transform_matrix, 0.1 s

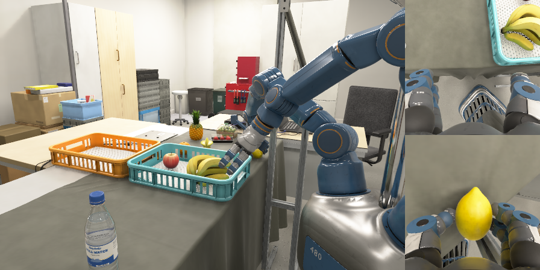R -6 -737 35, -27 -19 -95, -96 -8 29, 46, tips 0 -34 115, 15 34 117, -15 34 117. L 356 -217 222, 40 -39 -83, -70 -72 0, 115, tips 0 72 115, 15 -71 117, -15 -71 118. Camera 717 531 516, -31 -91 -26, -95 32 0
right matrix: 0.126 -0.955 -0.267 -0.006 -0.979 -0.076 -0.188 -0.737 0.160 0.285 -0.945 0.035; gripper: 0.046; thumb: 0.000 -0.034 0.115; index: 0.015 0.034 0.117; middle: -0.015 0.034 0.117
left matrix: 0.594 -0.698 0.399 0.356 -0.577 -0.716 -0.393 -0.217 0.560 0.003 -0.829 0.222; gripper: 0.115; thumb: 0.000 0.072 0.115; index: 0.015 -0.071 0.117; middle: -0.015 -0.071 0.118

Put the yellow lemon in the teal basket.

right matrix: 0.125 -0.955 -0.267 -0.005 -0.979 -0.076 -0.189 -0.736 0.160 0.285 -0.945 0.046; gripper: 0.031; thumb: 0.000 -0.026 0.113; index: 0.015 0.025 0.115; middle: -0.015 0.026 0.115
left matrix: 0.594 -0.698 0.399 0.356 -0.577 -0.716 -0.393 -0.217 0.560 0.004 -0.829 0.222; index: 0.015 -0.071 0.118; middle: -0.015 -0.071 0.117
